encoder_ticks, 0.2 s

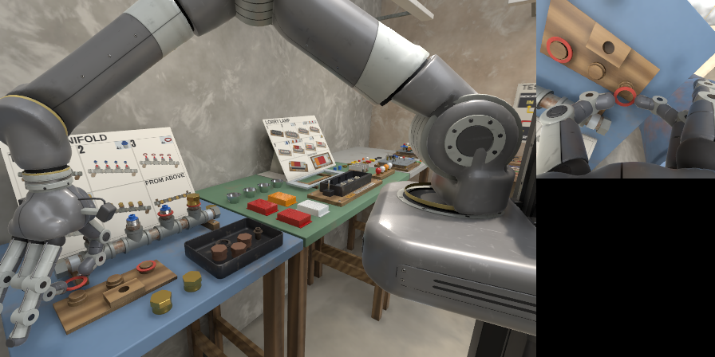R joints -11 48 26 84 -41 63 -79, 615 303 896, 0 0 -100, -27 96 0, 30, tips 0 -29 158, 30 113 166, 0 24 160, -30 114 165. Torso joints 758. Base. Camera 119 510 1199, 45 -85 -27, -88 -47 -1
1919,2591,2344,3007,1584,2760,1155,30,0,-29,158,30,113,166,0,24,160,-30,114,165,758,0,0,2048

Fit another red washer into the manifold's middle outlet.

1927,2554,2325,3011,1613,2785,1236,15,0,-27,157,30,113,166,0,21,159,-30,113,165,758,0,0,2048
